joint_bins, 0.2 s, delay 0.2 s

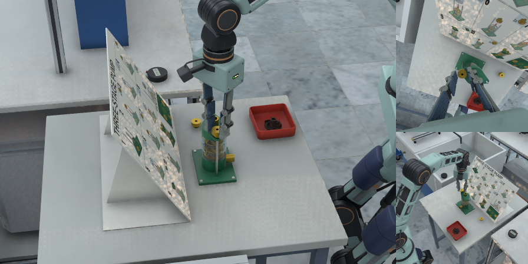R joints -19 31 12 84 -7 66 -20, 516 243 160, 0 0 -100, 78 -63 0, 30. Torso joints 367. Base. Camera 466 1402 1059, 6 -78 -62, -100 -8 0

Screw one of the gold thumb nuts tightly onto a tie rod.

139 130 145 128 117 129 52 56 128 128 128 128
